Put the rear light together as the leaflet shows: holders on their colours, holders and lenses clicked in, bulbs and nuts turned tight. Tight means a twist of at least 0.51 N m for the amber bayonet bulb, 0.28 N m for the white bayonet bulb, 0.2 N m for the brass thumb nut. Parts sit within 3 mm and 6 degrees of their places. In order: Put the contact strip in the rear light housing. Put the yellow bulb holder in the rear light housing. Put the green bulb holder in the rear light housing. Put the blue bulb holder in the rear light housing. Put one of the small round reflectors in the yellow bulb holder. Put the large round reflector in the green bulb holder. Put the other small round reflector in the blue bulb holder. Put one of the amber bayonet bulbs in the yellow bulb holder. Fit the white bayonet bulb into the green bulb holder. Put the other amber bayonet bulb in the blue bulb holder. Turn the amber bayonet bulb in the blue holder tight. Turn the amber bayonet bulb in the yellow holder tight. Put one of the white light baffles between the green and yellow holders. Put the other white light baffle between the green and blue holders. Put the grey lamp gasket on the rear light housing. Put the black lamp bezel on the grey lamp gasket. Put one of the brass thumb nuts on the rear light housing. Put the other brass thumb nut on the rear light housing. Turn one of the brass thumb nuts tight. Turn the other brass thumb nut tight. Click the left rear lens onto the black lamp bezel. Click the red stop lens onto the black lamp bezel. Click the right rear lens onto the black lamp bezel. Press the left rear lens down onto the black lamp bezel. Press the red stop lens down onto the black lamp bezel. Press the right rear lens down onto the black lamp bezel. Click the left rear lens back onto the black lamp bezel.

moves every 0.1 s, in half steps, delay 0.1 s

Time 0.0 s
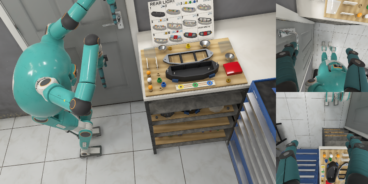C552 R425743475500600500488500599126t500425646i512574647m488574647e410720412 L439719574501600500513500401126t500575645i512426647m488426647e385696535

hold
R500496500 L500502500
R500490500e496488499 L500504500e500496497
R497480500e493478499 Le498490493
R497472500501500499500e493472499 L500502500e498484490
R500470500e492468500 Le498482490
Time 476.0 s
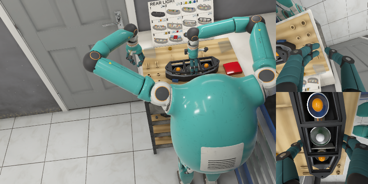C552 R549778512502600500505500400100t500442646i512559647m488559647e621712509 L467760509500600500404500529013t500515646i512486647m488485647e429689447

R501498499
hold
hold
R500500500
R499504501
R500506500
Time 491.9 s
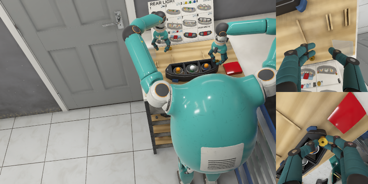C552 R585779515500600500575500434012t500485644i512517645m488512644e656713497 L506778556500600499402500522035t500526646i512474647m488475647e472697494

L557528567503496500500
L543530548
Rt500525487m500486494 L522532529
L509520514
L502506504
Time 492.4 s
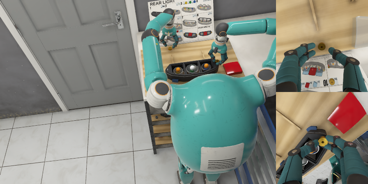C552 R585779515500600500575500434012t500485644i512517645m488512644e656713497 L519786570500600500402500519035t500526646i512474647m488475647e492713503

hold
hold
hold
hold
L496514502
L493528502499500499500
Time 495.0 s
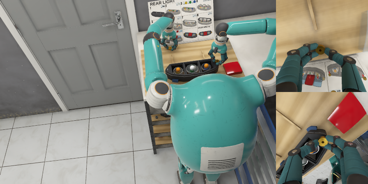C552 R585779515500600500575500434013t500485644i512517645m488512644e656713497 L518793571501600500402501519013t500514643i512482645m488485645e492718503

Lt500483492m500513495
L499488501
L499466501
L498452484500498500500
L496454455500496500500
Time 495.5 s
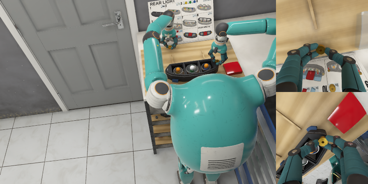C552 R585779515500600500575500434013t500485644i512517645m488512644e656713497 L518788571501600500402501519014t500514643i512482646m488485645e492716503

L491462428500494500500
L488468410500494500500t500479490i500520492m500514495
L488472399499494501500t500477487i500523490m500517493e436420457
L491474393499494501500t500474485i500525489m500519492e446424452
L489476391499492501500
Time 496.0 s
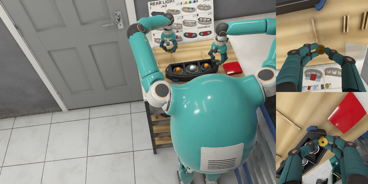C552 R585779515500600500575500433013t500485644i512517645m488512644e656713497 L516778548500600501401500514013t500514643i512482645m488486645e475695495

L488474393497492500500t500475486m500518492
L487474394497492500500
L488474396499494501500
L491482407499494501500
L494500434
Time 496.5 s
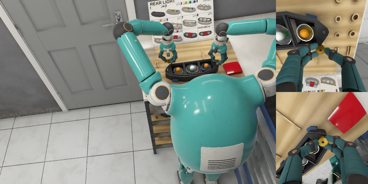C552 R585779515500600500575500433013t500485644i512517645m488512644e656713497 L513772519500600501400500507013t500514643i512482646m488485645e462680480

L496512461497498500500t500477487i500524489m500517492
L498508484t500480490i500522491m500515494
Lt500484493i500518493m500511496
L500500500
hold
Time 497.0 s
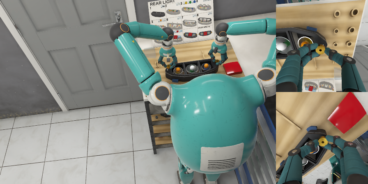C552 R585779515500600500575500433013t500485644i512517645m488512644e656713497 L512773512500600500400500505014t500514643i512482646m488485645e459677476

hold
L494504500500500497500
L490508502498500496500
L490510502498500496500
L496508502
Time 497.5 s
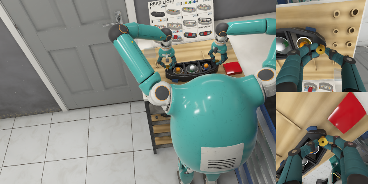C552 R585779515500600500575500433012t500485644i512517645m488512644e656713497 L511774512502600499400502505014t500515644i512482646m488485645e457678476

L500508500
L500508500
hold
L500502500
hold
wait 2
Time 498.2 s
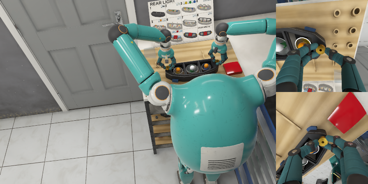C552 R585779515500600500575500433013t500485644i512517645m488512644e656713497 L511776512502600499400502505014t500515644i512482646m488485645e457680477

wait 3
L501504501500500503500
L501508501502500504500
L501506501502500504500
hold
L501500501t500482491i500518492
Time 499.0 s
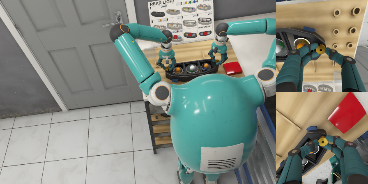C552 R585779515500600500575500433013t500485644i512517645m488512644e656713497 L511777512500600500400500505014t500515644i512483645m488486645e458679478

Lt500479489i500520491m500512495
Lt500475487i500523490m500515494
hold
hold
Lt500476487
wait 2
R501502501499542501500t500524488i500476489m500488496 L501500501500542500500t500477488i500521491m500513495
R500502500499584501500 L501500501500586497500e490512502
R500502500500600500500 L500500500500600497500
R500502500500602500500t500523489i500477490m500490496 L500500500500600500500t500481491i500519493m500510496
R500502497500600500500e500492500 L499500499500600500500t500482491i500518493m500509496
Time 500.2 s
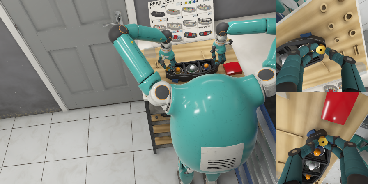C552 R585779516500600500533500406013t500485644i512517645m488512645e657713497 L511777512501600500416500554013t500515644i512483645m488486645e456682478

R500502497500602500500t500522489i500478490m500491496 L499500499499602499500t500485493i500516494m500507497
R498502496499602501500t500522489i500479491 L496500499499602499500t500483492i500517493m500509496e487516502
R498502496499600501500t500521489i500480491m500492497 L496500499499602499500t500480490i500519492m500512495
R497502497500602500500e494490500 L496500499500604500500t500479489i500521491m500514494
R496502499499602499500 L494500500501602499500
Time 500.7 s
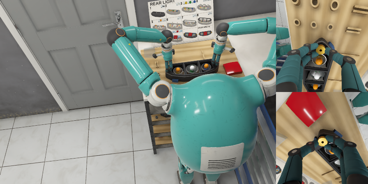C552 R586779516499600501442500418013t500484644i512516645m488512644e657711497 L512777512500600500495500600014t500515644i512483645m488485645e453687479

R496502499499600501500 L494500500500600497500
R494502500499600501500t500523489e497492500 L493500502499602499500e492510500
R494502500500602500500 L493500502500604500500
R493502499500594500500t500524488i500479491m500491497 L492500503500594500500
R492502500499558501500 L490500505500558500500
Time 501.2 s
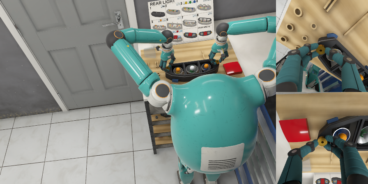C552 R586779516501600501400501501013t500484644i512516644m488511644e656708496 L512777511500600500580500560014t500515644i512483645m488486645e451691480

hold
hold
hold
R490502502500542500500t500523489i500481492m500492497 L492500506501542499500
R490502502500584500500e494490500 L492500506500584497500e493506499
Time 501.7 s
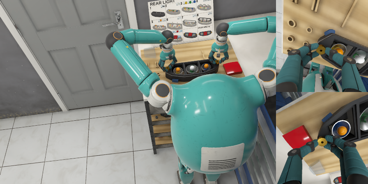C552 R586779515501600500404501527013t500483644i512515644m488511645e656708496 L512777511500600500593500537014t500515644i512484645m488486645e450692480

R490502502500600500500e494488500 L493500507500600497500e494504500
R490502502500600503500e494490500 L493500507501602499500t500477489m500512496
R490502502500600503500 L495500509501602499500
R490502505500600503500 L495500509499600499500
R490502505499602501500 L496500510500602497500
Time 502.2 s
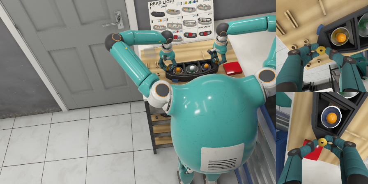C552 R586779515501600500459501591013t500483644i512515644m488511645e655706496 L512777511500600500587500451014t500516644i512484645m488487645e449694480

R490502505500602500500e493490502 L496500510500602497500t500478488i500518492m500510495e496508502
R490502505501600501500e492486500 L497500509501602499500t500478489m500510496e499504501
R490502507501602501500e494490500 L500500508501602499500e499508501
R492502506501600501500e494492500 L500500508500602497500
R492502506501600501500e497492500 L500500508500602497500
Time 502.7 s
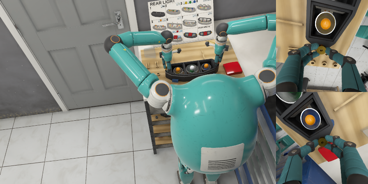C552 R586779515501600499552500585013t500484644i512516645m488512645e655703496 L511777511499600500510500400014t500516644i512484645m488487645e447698480

R495504506500602503500e497492500 L500500506500602497500
R495504506500594503500t500520489 L502500504500596497500
R497502506500558500500 L502500504499558499500i500517493m500509496
L502500504500520500500
hold
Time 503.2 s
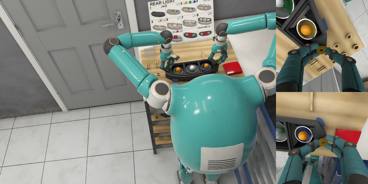C552 R585779515500600499598500520013t500485644i512517645m488513645e654701496 L511777511500600500433500426014t500516644i512484645m488487645e446701481

R499502504501500501500
Rt500521490i500479491m500489496
hold
Rt500516493i500483494m500491497 Lt500483492i500513495m500507497
Rt500506498i500494498m500497499 Lt500494498i500505499m500502500
Rt500499500i500501500m500501500 Lt500501500i500499500m500499500
Rt500498500i500502500m500502500 Lt500502500i500498500m500498500
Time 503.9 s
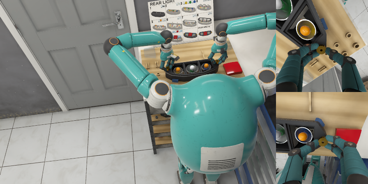C552 R585779515500600500598500518014t500484644i512517645m488513645e654701496 L511777512499600500432500427014t500516644i512483645m488487645e446701481

Rt500497500i500503500m500503500 Lt500503500i500497500m500497500
Rt500496500i500504500m500504500 Lt500503500i500496500m500495500
Rt500494501i500506501m500509501 Lt500505500i500495501m500492501
Ri500504501m500510501 Lt500505500m500493501
Rt500496501i500502501m500509501 Li500497501m500495501
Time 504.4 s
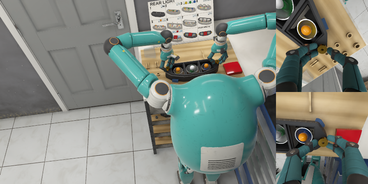C552 R585779515500600500598500518024t500479644i512522646m488519645e654701496 L511777512500600500432500426025t500522645i512479646m488482645e446701481

Rm500503501 Lm500497501
R500500500t500498500 L500500500
R500494500m500498500 L500494500i500499500
R500488500500492500500t500499500 L500488500500494500500m500499500e501488496
R500490500500456500500 L500490500500456500500e504484496
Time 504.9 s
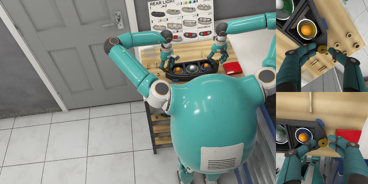C552 R585778516500600500598500519033t500475645i512525647m488526647e654701496 L511777512500600500432500426032t500526645i512476647m488476647e446700481

R500498500500416500500 L500496500501416501500e503490497
R500502500500398500500 L500502500500398503500
R500500500500396500500 L500502500499396501500e506488500
R500500500500396500500 L500500500501394501500
R500500500501394499500e500506503 L500498500501394501500
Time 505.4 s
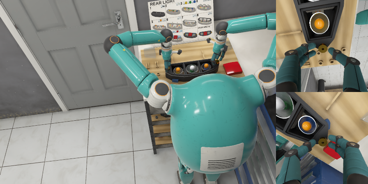C552 R585777516500600499561501579033t500475645i512524647m488525646e655703496 L511776512500600499498499400033t500526645i512476647m488476647e447697480

R500500500501394499500 L500498500501396501500
R500500500500394500500 L500500500500396503500e507486498
R500500500500394500500 L500502500500394503500
R500500500500394500500 L501500501501394501500
R500502500500396500500 L500502500500396500500e506486497
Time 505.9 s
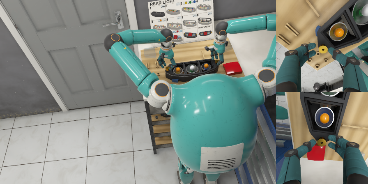C552 R585777516501600500466500594033t500475645i512524647m488525646e655705496 L511775512500600500583500444033t500526645i512476647m488476647e448694480

R499500501500396500500 L500500500501396501500
R500500500500396500500e501504501 L500500500500394503500
R500502500500396500500 L500500500500394503500
R500500500503394500500 L500498500501394501500e508484497
R500498500503394500500 L500500500501394501500
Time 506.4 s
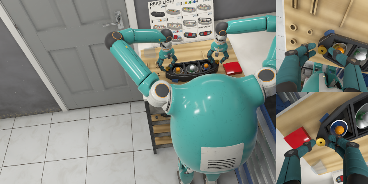C552 R585777516500600500403500524033t500475645i512524647m488525646e656708497 L511776512500600500592500539033t500526645i512476647m488476647e450691479

R501500499500394500500e503506500 L500500500500396503500
R500500500500394500500 L500500500500394503500
R499500501500396500500 L500500500501394501500e510482495
R500500500501394499500 L500500500501394501500
R500500500501394499500 L500500500501396501500
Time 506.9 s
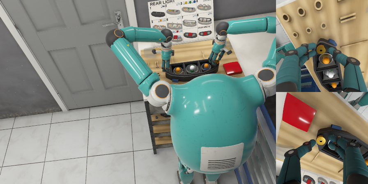C552 R585777516500600500428500431033t500475645i512524647m488525646e656710497 L511776512500600500517500599033t500526645i512476647m488476647e452686478

R500502500500396500500e501506501 L499502499499396501500e513482498
R500500500500394500500 L500498500500394500500
R500500500501394501500 L500498500501394501500
R500500500501396501500 L500500500500396503500
R500500500501396499500e499502501 L500500500500396503500e521478498
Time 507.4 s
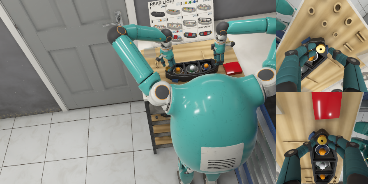C552 R585777516499600500519500402033t500475645i512524647m488525646e657713497 L511775512500600500426500567033t500526645i512476647m488476647e455681477

R500502500501394499500 L500500500501394501500
R500500500500402500500 L500500500501402501500
R500500500500438500500 L500500500500438500500
hold
hold
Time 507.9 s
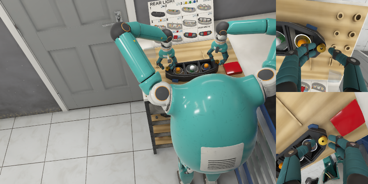C552 R585777516500600499587500450033t500475645i512524647m488525646e657714497 L511775512500600500401500489033t500526645i512476647m488476647e460677476

R500500500500500500500 L500500500500500500500
hold
Rt500503500i500496500m500496500 L500502500t500497501i500504500m500504500
R501506499t500507500i500493500m500493500 L500508497t500490501i500505500m500505500
R503510497t500508498i500494498m500494498 L500512494i500505500m500505500
Rt500502500i500497500m500498500 Lt500494500i500505500m500505500
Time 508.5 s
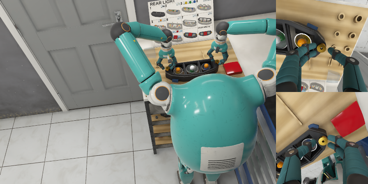C552 R585778516500600500587500451027t500477645i512522647m488522647e657715497 L511776512500600500401500487028t500523646i512478647m488478647e460677477

R500502500500508500500t500503500i500496500m500496500 L500502500500508500500i500505500m500505500
R500500500500544500500t500498501i500502501 L500500500500544500500t500498499i500501500m500501500
R500500500500582500500e501492499 L500500500499584499500t500491496i500504498m500504498e489514503
R500500500500602500500t500508497i500494498m500495498 L500502500499602499500t500485494i500509497m500508497
R500500500500606500500t500521491i500482494m500486494 L500500500500604497500t500483493i500511496m500511496
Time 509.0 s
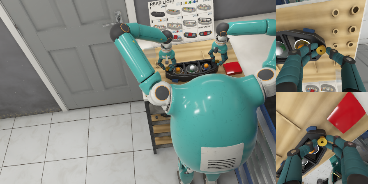C552 R585779515500600500567500426021t500480645i512519647m488516646e657714497 L511777511500600500402500520018t500517646i512482647m488483647e458679477

R501500501499604501500t500531484i500474489m500479490e499490499 L501500499499604499500t500482492i500512495m500512495
R501500499499606501500 L501500499499606499500m500513495
R501500499500606500500t500527486i500477490m500484493 L500500500500606497500t500484493i500511496e489512500
R501498499499606499500t500525487i500478491m500487495 L499500499500606497500
R501498499497604500500t500524488i500479491m500490496 L499498499500606500500
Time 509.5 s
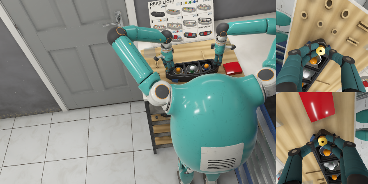C552 R585779516500600501474501403012t500484644i512517646m488510644e657712497 L511777512501600500464500593015t500515645i512484646m488483646e454684478

R500500497499606501500t500522489m500491496e499490499 L499500499500606500500
R498500496500606500500t500521490i500480492m500492497 L497500497499604499500
R498500496500604500500t500520490i500481492m500493497 L496498499500604497500
R498500496499606501500t500520491i500482493 L496500499500606497500e492512500
R498498496500598500500t500519491m500493497 L496500496499600499500
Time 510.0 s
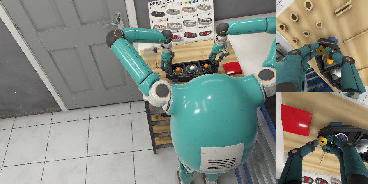C552 R586779516500600501405500469013t500484644i512517646m488510644e656710497 L512777512500600500558500581015t500515645i512484646m488483646e451689479

R496498496500560500500e494488500 L494498497500560500500
R494500497500522500500 L494498497500520500500t500484493i500509497m500511496
hold
L496500499t500484493i500508497
R494498497499506501500 L494500500500506500500m500510496
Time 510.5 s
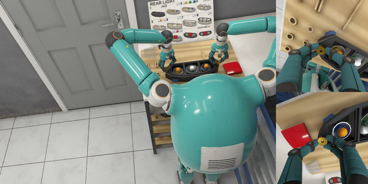C552 R586779516501600501401501517013t500484644i512517646m488510644e656709496 L512777512501600500589499546015t500516645i512484646m488483646e450691479

R494498497499542501500 L494500500500544500500t500485494
R494500497500582500500 L496500499500584500500
R493500499500602500500 L494498500500602500500e494508500
R493498499499604501500 L494500500499604499500
R492498500500604503500 L493500502499604499500
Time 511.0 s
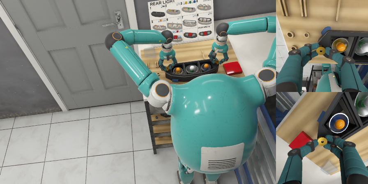C552 R586779515501600500423501563013t500483644i512516646m488510644e656708496 L512777511500600500600500495015t500516646i512484646m488484646e449693480

R493500502500604500500e494488500 L493498502500604497500e493508499
R493500502500606500500 L494500503501604499500t500485494i500507498m500509497
R492498503500606500500 L494500503501606499500
R493500504501604501500 L496500504500606500500e496510502
R493500504501604501500 L495500506500604500500
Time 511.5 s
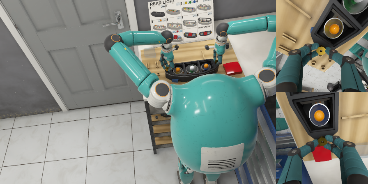C552 R586779515501600499512501599013t500483644i512516646m488511645e655706496 L512777511500600500550500413015t500516646i512484646m488484646e448696480

R494500503500606503500e497486497 L496500504500606497500t500486494i500507498m500508497
R494500503499606501500 L496500504500606497500e497506500
R494500503500604500500 L497500506500604500500
R497500503500598500500 L499500504500598500500
R497500503500562500500 L499500504501562499500
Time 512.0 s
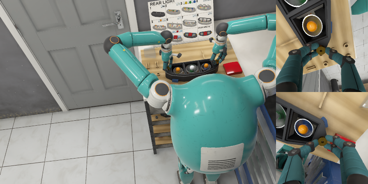C552 R586778515500600499589500545013t500484644i512516646m488511645e655703496 L511777511500600500455500411015t500516645i512484646m488484646e447698480

R499500504500522500500 L499500504501522499500
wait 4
L502500504
hold
hold
Rt500510496i500491497m500496499 Lt500493498i500504499m500504499
Rt500499500i500499500m500499500 L502500504500500500500t500500499i500501500m500501500
Rt500498500i500501500m500501500 Lt500502500i500498500m500499500
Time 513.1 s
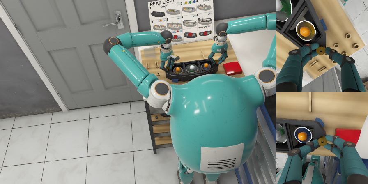C552 R585778515500600499598500519014t500483644i512517646m488511645e655703496 L511777511500600500432500427016t500516645i512484646m488483646e446700480

Rt500498500i500503500m500503500 Lt500502500i500497500m500497500
Rt500497500i500504500m500504500 Lt500503500i500495500m500495500
R500502503501500501500t500495500i500506500m500509501 Lt500507500i500493500m500493500
Rt500494500m500511501 Lt500507499i500495500m500495500
R500500500t500496501m500511501
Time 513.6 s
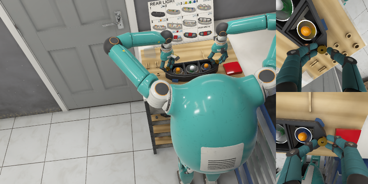C552 R585779515500600500598500518023t500479645i512521647m488516645e655703496 L511777511500600500432500427026t500522646i512479646m488479646e446700481

Rm500505501 Lt500501500
Li500499500
R500496500 L500496500
R500490500m500499500 L500490500
R500488500500476500500 L500490500500476500500
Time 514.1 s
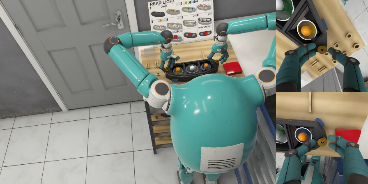C552 R585778515500600500598500519033t500474646i512524647m488525647e655703495 L511777511500600500432500427033t500526646i512476646m488476646e446700480

R500494500500434500500 L500494500501434501500e501486496
R499500501500404500500 L499498501501404501500
R500500500500396500500e499506501 L500500500499396501500
R500500500501396499500 L500500500499394501500
R500500500501394499500 L500500500501394501500e506484497
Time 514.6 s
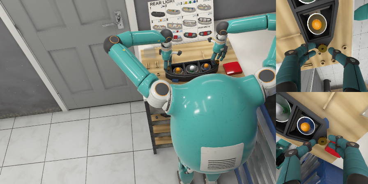C552 R585777515500600499569501573033t500474646i512524647m488525647e655704495 L511775511500600500488500401033t500526646i512476646m488476646e447697480

R500502500500394500500 L499502499501396501500
R500500500500394500500 L500500500500394503500
R500500500500396500500e501504501 L500500500500394503500e507486498
R500500500500396500500 L500500500501396501500
R500498500500396500500 L500500500501396501500
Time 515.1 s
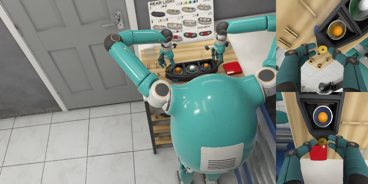C552 R585777515501600500476501597033t500474646i512524647m488525647e656706496 L511775511500600500577500436033t500526646i512476646m488476646e448694479

R500500500500394500500 L500500500501394501500e506486497
R500500500501394499500 L500500500500394503500
R500500500503396500500e500504500 L500500500499396501500
R500500500500396500500 L500500500500396500500
R500500500500394500500 L500500500501396501500e508484497
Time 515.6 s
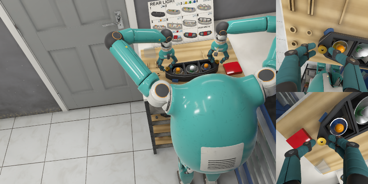C552 R585777515501600501405500533033t500474646i512524647m488525647e656709496 L511775511500600500595500530033t500526646i512476646m488476646e450690479

R500502500500394500500 L500500500500394503500
R500500500500396500500e503504500 L500498500500394503500e511480497
R500498500500396500500 L500498500500394503500
R500500500503396500500 L500500500501396501500
R500502500503394500500 L500502500501396501500e513484498
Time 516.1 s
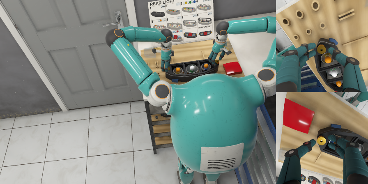C552 R585777515500600500421500439033t500474646i512524647m488525647e657711497 L511775511500600500526500596033t500526646i512476646m488476646e452686478

R500500500500394500500e500504500 L500500500500394503500
R500500500500394500500 L500500500500394503500
R500498500501394499500 L500498500501396501500
R500502500501394499500 L499502499500396500500
R500500500500396500500e501504501 L500500500501394501500e518478495
